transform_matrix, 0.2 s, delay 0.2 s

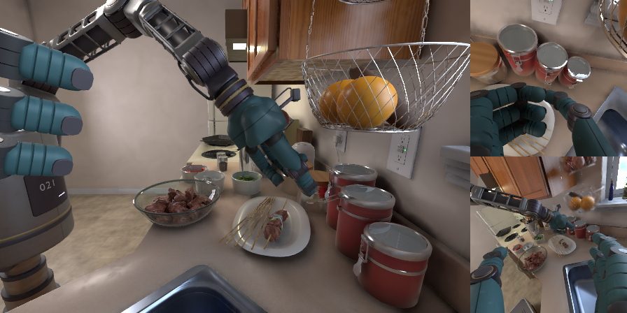R 577 -468 380, 63 74 -25, 67 -67 -31, 202, tips 0 -119 232, 37 116 235, 0 116 235, -37 116 235. L 962 -244 166, 64 -10 -77, 6 -98 17, 0, tips 0 0 233, 37 -18 174, 0 -18 173, -37 -18 174. Camera 799 -712 355, 1 97 -25, 100 -1 0
right matrix: 0.393 0.674 0.626 0.577 -0.024 -0.673 0.739 -0.468 0.919 -0.306 -0.249 0.380; gripper: 0.202; thumb: 0.000 -0.119 0.232; index: 0.037 0.116 0.235; middle: 0.000 0.116 0.235; ring: -0.037 0.116 0.235
left matrix: 0.770 0.060 0.635 0.962 0.156 -0.983 -0.095 -0.244 0.619 0.173 -0.766 0.166; gripper: 0.000; thumb: 0.000 0.000 0.233; index: 0.037 -0.018 0.174; middle: 0.000 -0.018 0.173; ring: -0.037 -0.018 0.174

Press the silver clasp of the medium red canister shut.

right matrix: 0.393 0.675 0.624 0.577 -0.024 -0.671 0.741 -0.468 0.919 -0.307 -0.248 0.380
left matrix: 0.770 0.062 0.635 0.967 0.159 -0.983 -0.096 -0.244 0.618 0.175 -0.766 0.149; thumb: 0.000 0.000 0.232; index: 0.037 -0.018 0.173; ring: -0.037 -0.018 0.173
